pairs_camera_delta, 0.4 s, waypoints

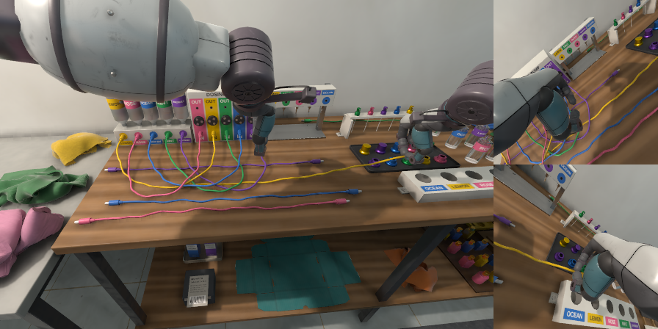R 441 -19 620, 16 79 60, 10 -62 78, 0, tips 24 48 134, 27 68 136, 9 54 87. L 37 -41 569, 0 79 62, -13 61 -78, 5, tips 24 -40 133, 27 -76 135, 8 -54 93. Base. Head -5 38. Camera 1249, 0 -79 -62

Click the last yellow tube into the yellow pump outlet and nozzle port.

R: position x=+91 y=-11 z=-14 rotation rx=-0.1 ry=-1.2 rz=-0.7 thumb thumb_x=+1 thumb_y=+6 thumb_z=-3 index index_x=+1 index_y=-5 index_z=-3 middle middle_x=+0 middle_y=+0 middle_z=+1 | L: position x=+9 y=+17 z=+19 rotation rx=+0.4 ry=-2.6 rz=-2.1 grip=+1 thumb thumb_x=+0 thumb_y=+0 thumb_z=+0 index index_x=+0 index_y=+0 index_z=+0 middle middle_x=+0 middle_y=+0 middle_z=+0 | base forward=+0 left=+0 turn_left=+0.0 | head pan=+0.1 tilt=+0.0
